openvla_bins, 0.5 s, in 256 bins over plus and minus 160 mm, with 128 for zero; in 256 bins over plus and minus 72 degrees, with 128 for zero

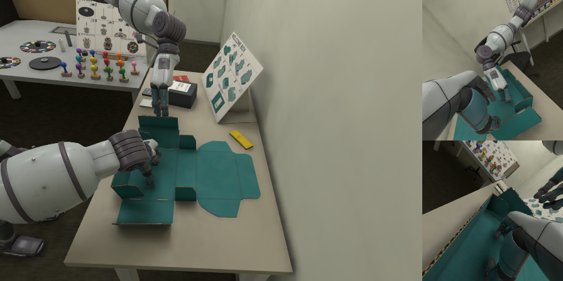R -194 103 790, 13 70 70, -5 -70 71, 32, tips 23 22 136, 24 94 138, 9 55 92. L -167 -115 785, -9 78 62, -6 -63 78, 39, tips 21 -29 153, 30 -88 154, 6 -88 155. Base. Camera 1384, 11 -73 -67

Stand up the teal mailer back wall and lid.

128 128 128 128 128 128 81 129 128 129 128 129 128 128 128 128 187 161 139 144 136 122 89 128 129 128 128 127 128 128 128 128 128 128 128
